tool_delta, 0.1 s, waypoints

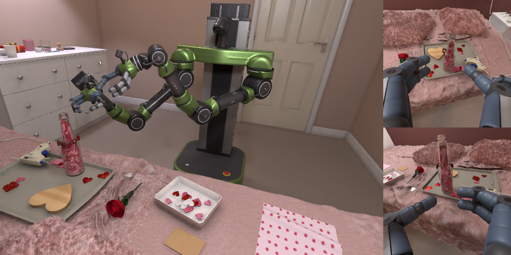R -421 330 821, 9 31 -95, -100 0 -10, 31, tips 0 -25 129, 12 24 131, -12 24 131. L -294 218 758, -47 50 -72, -84 0 55, 59, tips 0 39 145, 12 -37 146, -12 -37 146. Camera 1099, 2 42 91, 100 -5 0

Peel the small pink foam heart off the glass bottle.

R493500502500500500499t500500500i500500500m500500500 L494500503500500500501t500501500i500500500m500500500
